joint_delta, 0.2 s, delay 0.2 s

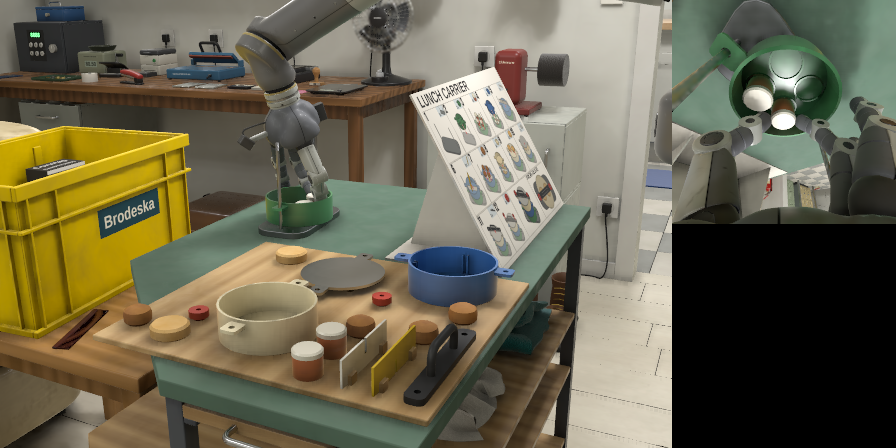R joints -4 75 -18 43 -22 85 13, 767 -98 60, -16 -25 -95, 77 -63 4, 31, tips 0 -29 175, 30 94 176, 0 25 178, -30 106 172. Torso joints 759. Base. Camera 59 1044 415, 48 -83 -30, -87 -50 -2

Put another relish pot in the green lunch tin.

R500501501501502495502485t500505498i500500500m500491497r500502499 B500500500
